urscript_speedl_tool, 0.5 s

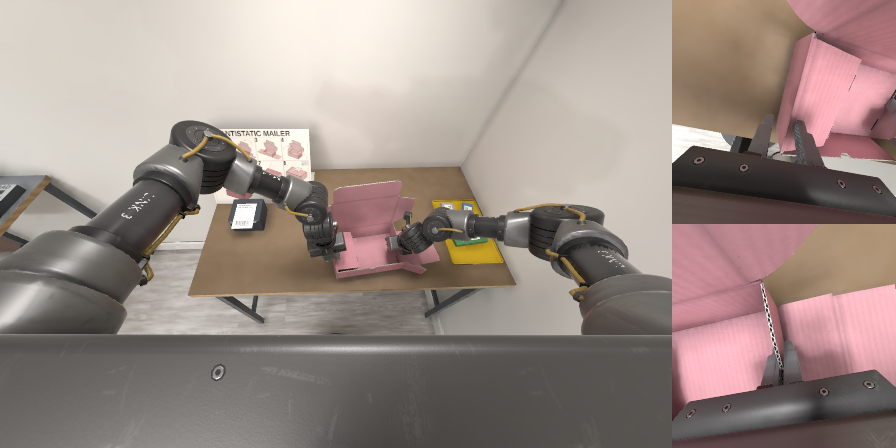R 227 763 401, -6 92 38, 99 -1 16, 2. L -11 696 319, 15 99 3, 98 -15 15, 30. Base. Head 0 57. Camera 781, 0 84 54, 100 0 0

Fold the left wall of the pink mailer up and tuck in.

speedl(in_tool([0.011, 0.009, -0.008, -0.02, 0.01, 0.02]), a=5) # right
rq_move(255) # right
speedl(in_tool([0.007, -0.011, -0.027, 0.10, -0.01, 0.00]), a=5) # left
rq_move(193) # left
set_base([0.000, 0.000, -0.002])
set_head([0.00, 0.00])
